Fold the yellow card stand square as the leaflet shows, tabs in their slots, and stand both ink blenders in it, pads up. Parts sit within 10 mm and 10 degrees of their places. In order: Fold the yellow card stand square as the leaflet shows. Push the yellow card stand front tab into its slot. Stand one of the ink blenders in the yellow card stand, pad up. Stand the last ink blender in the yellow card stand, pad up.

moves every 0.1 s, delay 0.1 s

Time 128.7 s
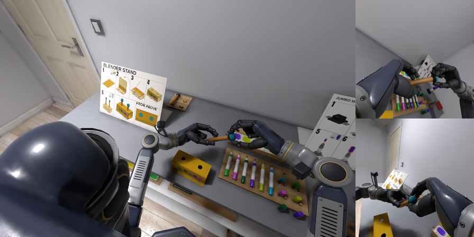C547 R548598325431565532483443580020t515529624i524564625m506564625r490541557l479540552e574626229 L534611332590500457457500410026t514474625i524434626m506433626r490458558l478459552e461630257 E536547

Rr500502499l500501499 Lt501501500r500501505l500499504
Lr500501505l501501504
Lm500500499r500500502l501501504
L496497501r500500502
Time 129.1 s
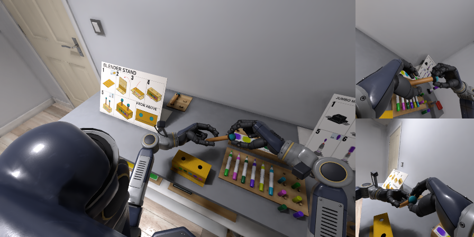C547 R548598325431565532483443580020t515529624i524564625m506564625r490543556l478542551e574626229 L534611332590500457457500410031t515476625i524430626m506430626r490460564l478460557e461630257 E536547

L491492503
L482486499
L472483488
R496500498499500497500 L471487489500496502500
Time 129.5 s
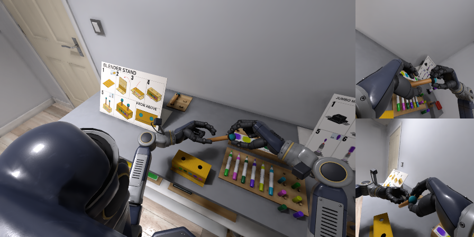C547 R548598325431565531483443580020t515529624i524564625m506564625r490543556l478542550e574626228 L529607333590500457457500410031t515476625i524430626m506430625r490460566l479461559e462631257 E536547

R491501497497500493500 L477493503499489507500
R485503497495500488500 L486500523497482512500
R480504497492500484500 L494506543497476515500
R478505496491500482500 L499508553497473516500
